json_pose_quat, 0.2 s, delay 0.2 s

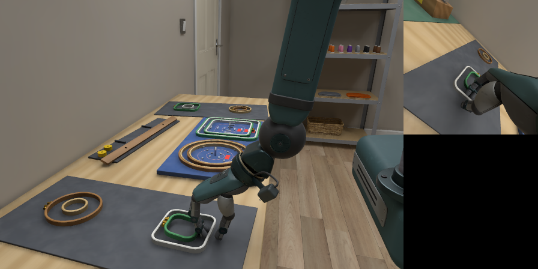R 73 441 21, 0 1 -100, 6 100 1, 13, tips 15 33 125, 21 61 125, 4 61 125. Base. Camera -411 338 400, 91 23 -34, 25 -97 0
{"arm": {"position": [0.073, 0.441, 0.021], "rotation": [0.000, 0.032, 0.999, 0.004], "gripper": 0.013, "thumb": [0.015, 0.033, 0.125], "index": [0.021, 0.061, 0.125], "middle": [0.004, 0.061, 0.125]}, "base": [0.000, 0.000, 0.000]}

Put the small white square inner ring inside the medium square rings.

{"arm": {"position": [0.072, 0.439, 0.018], "rotation": [0.000, 0.032, 0.999, -0.001], "gripper": 0.003, "thumb": [0.015, 0.039, 0.125], "index": [0.021, 0.056, 0.125], "middle": [0.004, 0.057, 0.126]}}
